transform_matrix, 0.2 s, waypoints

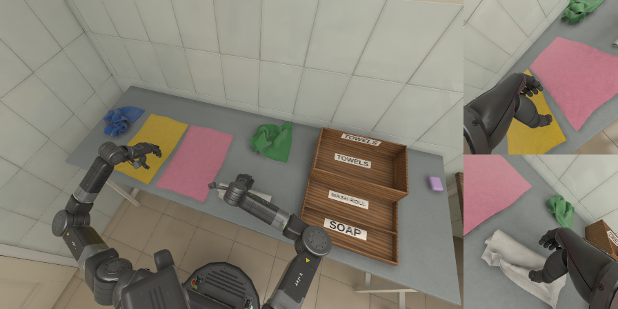R 518 -1 56, -1 0 -100, 100 5 -1, 66, tips 15 7 124, 21 87 125, 4 87 125, -12 88 122, -28 90 109. L 485 418 153, 0 0 -100, -98 21 0, 59, tips 15 -10 125, 21 -84 125, 4 -84 125, -13 -85 122, -28 -87 109. Base. Camera 140 -170 1010, 48 24 -84, 35 -94 -7
right matrix: -0.049 0.999 -0.005 0.518 0.999 0.049 -0.003 -0.001 -0.003 -0.005 -1.000 0.056; gripper: 0.066; thumb: 0.015 0.007 0.124; index: 0.021 0.087 0.125; middle: 0.004 0.087 0.125; ring: -0.012 0.088 0.122; little: -0.028 0.090 0.109
left matrix: -0.210 -0.978 -0.001 0.485 -0.978 0.210 -0.001 0.418 0.001 0.000 -1.000 0.153; gripper: 0.059; thumb: 0.015 -0.010 0.125; index: 0.021 -0.084 0.125; middle: 0.004 -0.084 0.125; ring: -0.013 -0.085 0.122; little: -0.028 -0.087 0.109
base: 0.000 0.000 0.000

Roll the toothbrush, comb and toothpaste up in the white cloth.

right matrix: -0.049 0.999 -0.005 0.518 0.999 0.049 -0.003 -0.001 -0.003 -0.005 -1.000 0.043; ring: -0.012 0.087 0.122; little: -0.027 0.090 0.109
left matrix: -0.210 -0.978 -0.001 0.485 -0.978 0.210 -0.001 0.418 0.001 0.001 -1.000 0.153; gripper: 0.060; ring: -0.013 -0.084 0.122
